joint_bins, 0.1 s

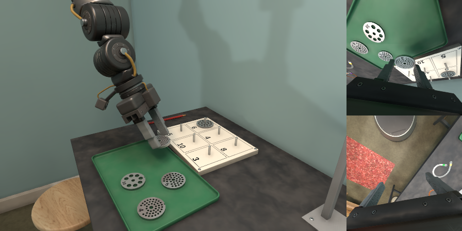R joints 124 -2 -114 95 -62 31 -172, 487 2 219, 0 0 -100, 0 100 0, 110. L joints 4 106 -35 128 -31 -19 116, 381 524 73, 46 0 -89, 0 100 0, 53. Torso joints 687. Camera 569 62 356, -28 86 -42, 95 30 -3

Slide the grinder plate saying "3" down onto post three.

128 128 128 128 128 128 128 255 117 117 156 116 110 134 126 99 128
